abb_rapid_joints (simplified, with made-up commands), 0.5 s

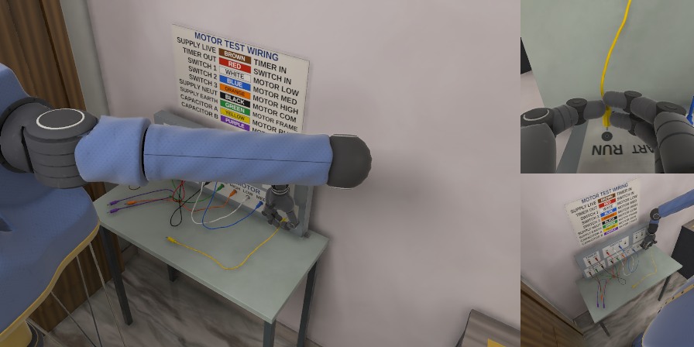R joints 86 66 -118 106 -55 -15 50, 657 -505 87, 13 -2 -99, 24 97 1, 0, tips 0 -13 159, 15 4 160, -15 14 162. Torso joints 910. Camera -417 -861 1178, 73 30 -61, 40 -91 3
MoveAbsJ [86.1,65.9,-117.6,105.5,-55.0,-15.4,50.5], v10, fine, tool0;
g_MoveTo 0.0;
Set_thumb [0.0,-13.5,159.4];
Set_index [15.2,3.6,160.3];
Set_middle [-15.2,13.9,161.5];
Set_torso [910.3];

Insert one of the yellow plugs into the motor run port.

MoveAbsJ [86.1,65.4,-117.3,104.6,-54.9,-15.4,50.1], v20, fine, tool0;
Set_thumb [0.0,2.1,148.9];
Set_index [15.2,-8.5,152.3];
Set_middle [-15.2,-1.6,153.0];
